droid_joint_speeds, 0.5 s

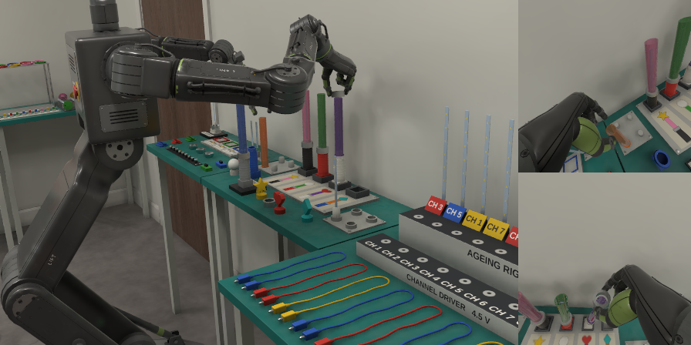R joints 79 25 -65 87 49 -79 76, 617 -47 1040, 8 35 -93, 98 -21 0, 17, tips 15 25 124, 16 70 125, 6 45 63, -10 42 56, -22 42 51. L joints 86 67 -92 111 63 -53 59, 515 270 945, 1 -21 -98, -100 -5 0, 21, tips 15 -21 125, 16 -71 126, 6 -43 75, -10 -40 66, -21 -39 60. Torso joints 414. Base. Camera -184 -1518 1352, 34 89 -31, 93 -37 -6

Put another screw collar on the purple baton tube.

[0.01, -0.01, -0.05, -0.01, -0.03, -0.06, -0.04, 0.98, 0.000, 0.000, 0.000, 0.000, 0.000, 0.000, 0.000, 0.000, 0.000, 0.000, 0.000, 0.000, 0.000, 0.000, 0.000, 0.00, 0.00, 0.00, 0.00, 0.00, 0.00, 0.00, 0.78, 0.000, 0.000, 0.000, 0.000, 0.000, 0.000, 0.000, 0.000, 0.000, 0.000, 0.000, 0.000, 0.000, 0.000, 0.000, 0.000, 0.000, 0.000, 0.000]
